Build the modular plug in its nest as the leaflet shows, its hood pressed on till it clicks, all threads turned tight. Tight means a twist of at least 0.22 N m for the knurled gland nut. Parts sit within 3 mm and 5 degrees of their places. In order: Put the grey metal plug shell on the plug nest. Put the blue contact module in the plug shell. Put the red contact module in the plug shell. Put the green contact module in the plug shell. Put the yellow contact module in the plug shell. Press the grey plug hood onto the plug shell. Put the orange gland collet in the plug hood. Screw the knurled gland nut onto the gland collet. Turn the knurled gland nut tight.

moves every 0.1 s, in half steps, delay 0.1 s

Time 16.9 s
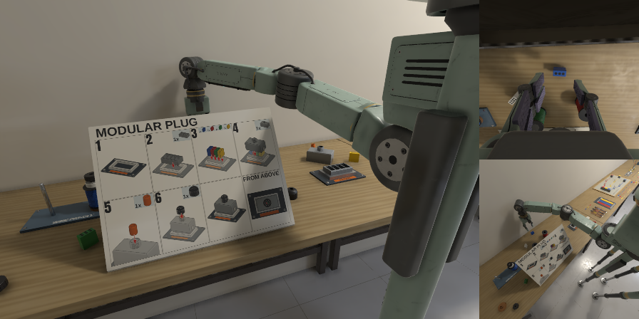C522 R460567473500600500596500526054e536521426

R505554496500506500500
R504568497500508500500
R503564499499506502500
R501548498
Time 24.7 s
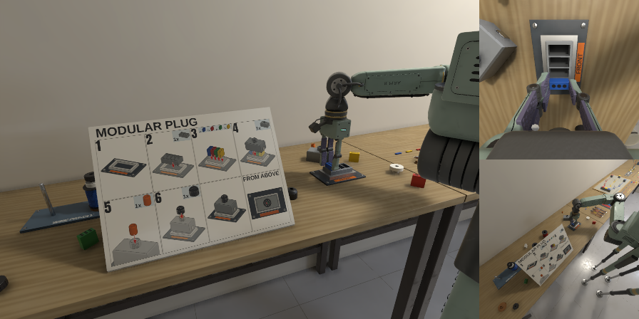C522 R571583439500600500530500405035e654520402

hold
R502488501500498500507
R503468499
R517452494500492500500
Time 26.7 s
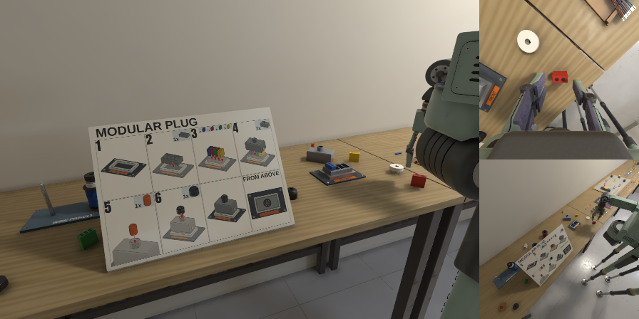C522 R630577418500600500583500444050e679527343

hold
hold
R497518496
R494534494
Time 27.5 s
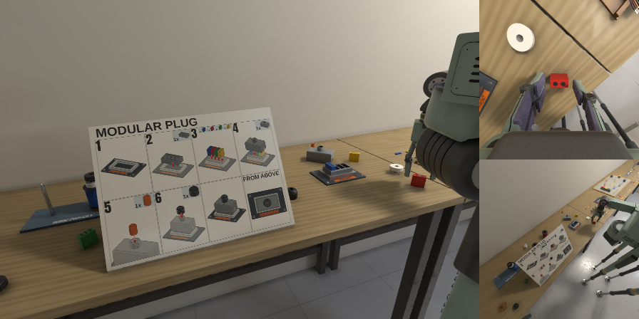C522 R630584417500600500583500444049e679530342

hold
hold
R499478502501504498500
R495454502501510498495
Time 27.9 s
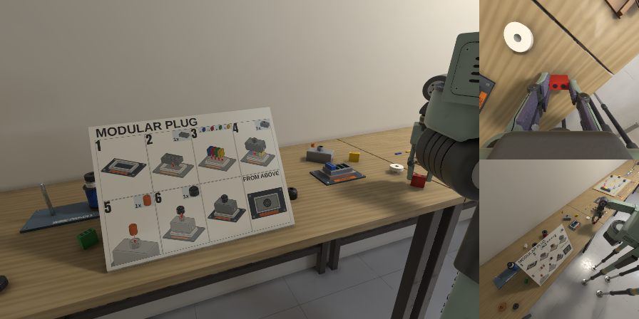C522 R630585417500600500583500444034e679531342

R483434506500516500500
R467426514499522502500
R446432523499524502500
R426444530500526500500
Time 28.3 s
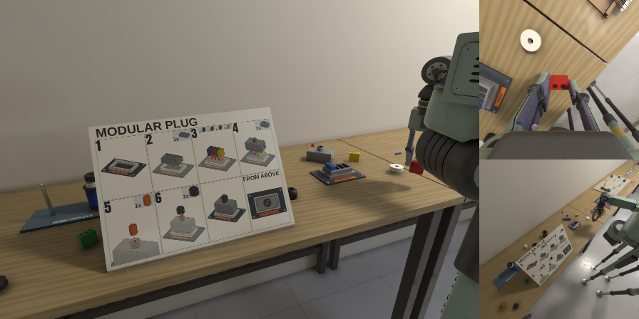C522 R626572419500600500576500435033e678523346

R413462536500526500500
R410478539500526500500
R407492539502526501500
R405498538502526501500
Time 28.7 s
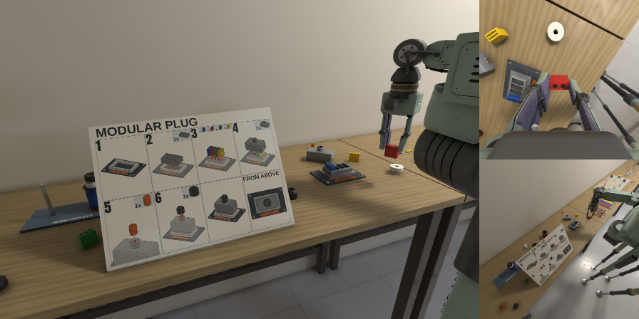C522 R608563426501600499562499421033e672511364

R405504538501526503500e457496597
R408510538501526503500e456508595
R416522535502526501500
R425530531502524501500
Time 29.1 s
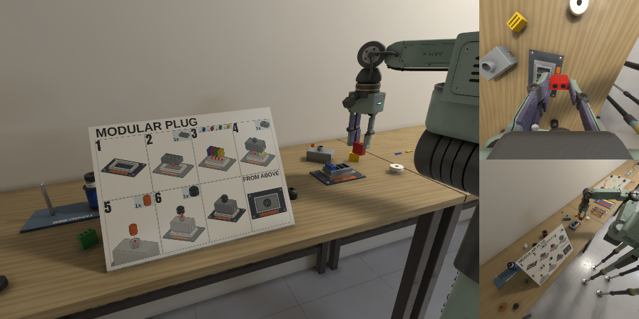C522 R588564435500600499545499411033e662508385

R447536521502518501500
R472536514502512501500
R490522506502508501500
hold
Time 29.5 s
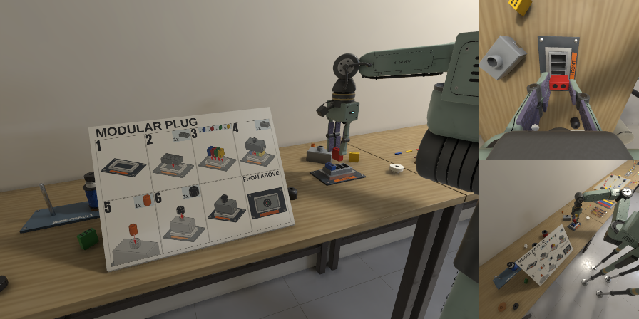C522 R576571440501600500532500405033e654507396

hold
hold
R502502501
R503506502497500501500
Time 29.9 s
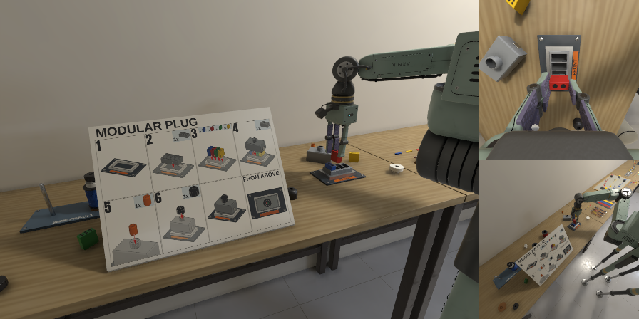C522 R575572440500600501530500405033e654507396

R502520501
R500532500500500500500
R500530500
R500522500
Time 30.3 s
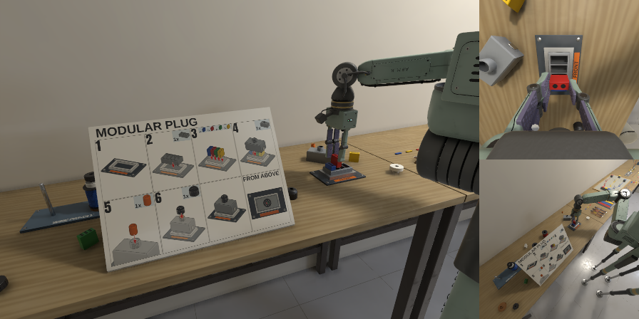C522 R576577440500600500530500405033e655509397

R500524500
R500526500500500500509
R500520500
R500514500
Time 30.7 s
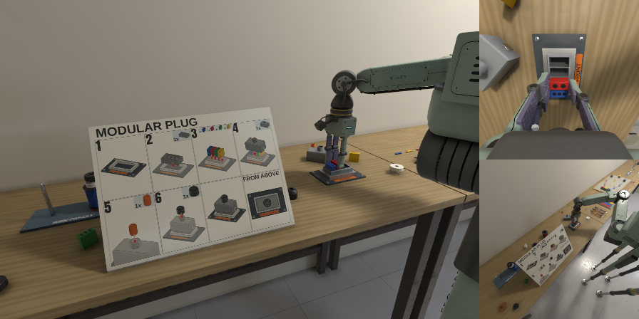C522 R576582440500600500530500405034e655512398

hold
R500504500
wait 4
R500504500500500500510
R500504500500500500509
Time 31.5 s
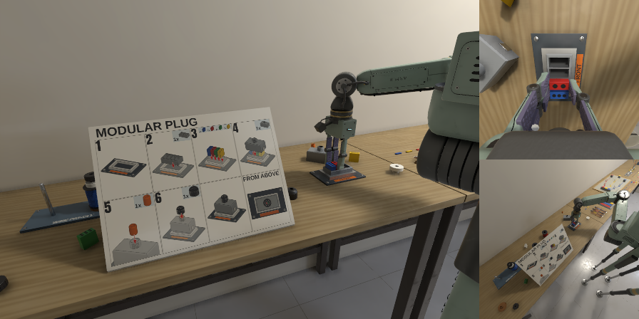C522 R576583440500600500530500405034e655512398

hold
hold
R500486500500502500507
R497466501500508500500
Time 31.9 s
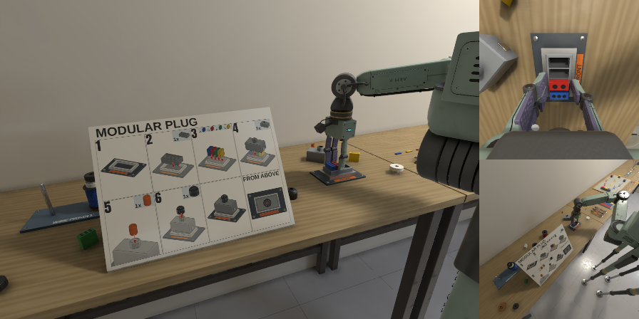C522 R576583440500600500530500405043e655513398

R489446503500522500500
R474436506500540500500e481492517
R453438510500552500500e468494533
R434446516500560500500e449498550
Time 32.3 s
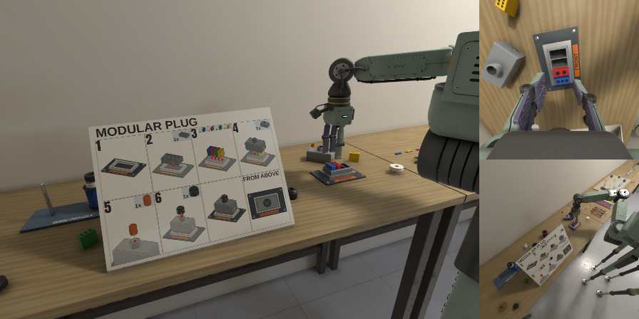C522 R572571441500600500508500400050e653509399

R422458516500562500500e437486552
R415468517500562500500e428490554
R411474519500562500500e424496554
R411482519500562500500e422490546
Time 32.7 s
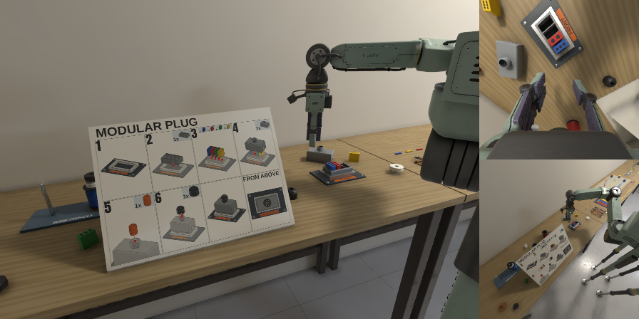C522 R554562445500600500463500407050e640507410

R409484520500562500500e421494543
R410486518502562501500e419504542
R411492519502562501500
R411494519502562501500
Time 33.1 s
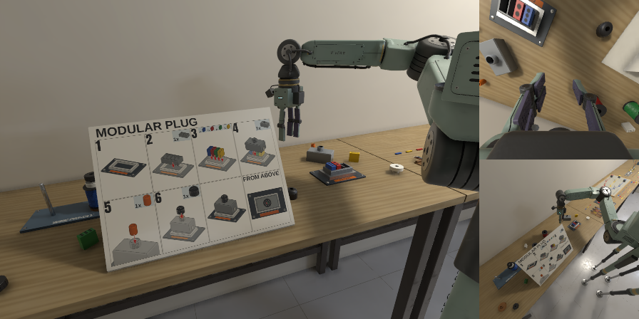C522 R535559449500600499425500434050e622506420

R409492520502562501500e413500525
R409494520502562501500e412518526
R411498519500560500500
R419498519502556501500
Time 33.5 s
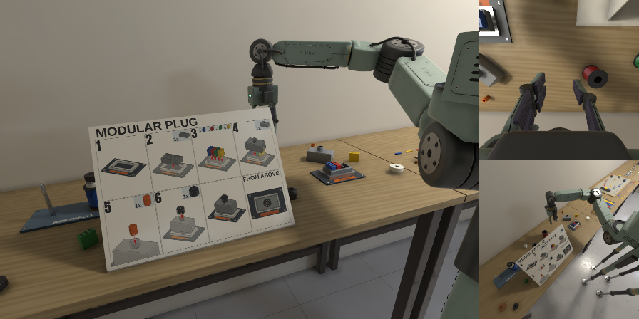C522 R515558453500600499403500475050e602507425

R432498515502548501500
R448498510502536501500
R466500508502524501500
hold
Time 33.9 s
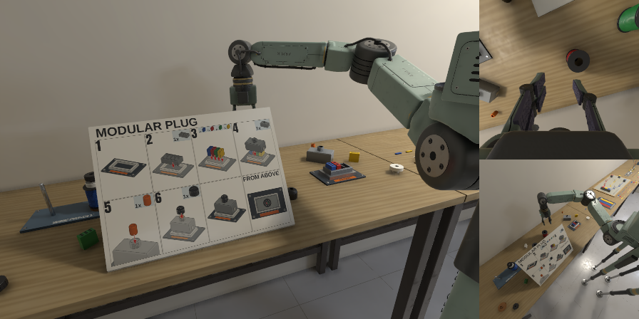C522 R501557456501600499400501507050e586506426

R497500501
hold
hold
R491482491500488500500
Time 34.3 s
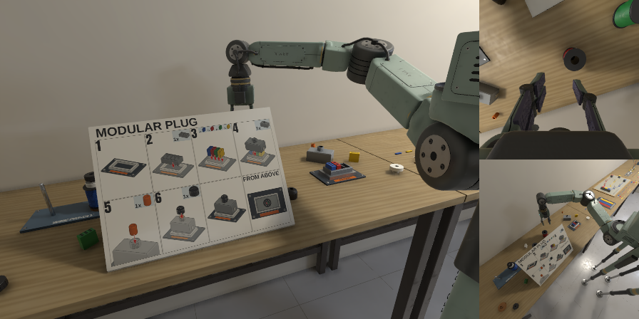C522 R500557456500600500400500510050e584506426

R479462479500476500500
R467444468500464500500
R458430460500454500500
R453424457500448500500
